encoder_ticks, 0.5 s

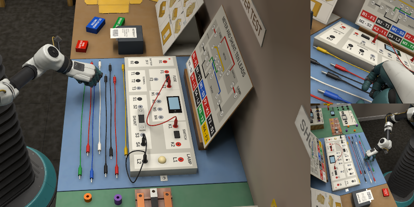R joints -38 43 123 -14 -58 94, 317 -412 54, 28 3 -96, 64 -75 16, 8, tips 17 30 107, 18 63 108, 6 44 74, -10 40 66, -22 39 59. Torso joints 461. Base. Camera -481 -1370 1131, 56 45 -69, 65 -76 3
1617,2534,3446,1885,1390,3114,8,17,30,107,18,63,108,6,44,74,-10,40,66,-22,39,59,461,0,0,2048

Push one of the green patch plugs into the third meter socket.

1594,2418,3393,1813,1617,3155,8,18,30,107,18,64,108,6,44,75,-10,40,66,-21,39,59,461,0,0,2048
